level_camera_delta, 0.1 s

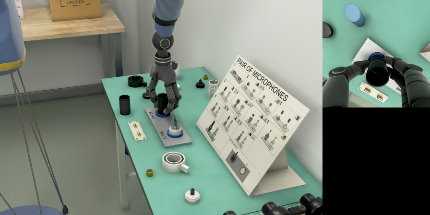R 3 728 1344, -1 100 0, 76 1 -65, 36, tips 0 -29 177, 15 29 179, -15 30 178. Base. Camera 1576, 0 48 88, 100 0 0

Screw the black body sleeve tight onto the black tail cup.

R500500500500500500484t500501500i500498500m500499500 B500500500
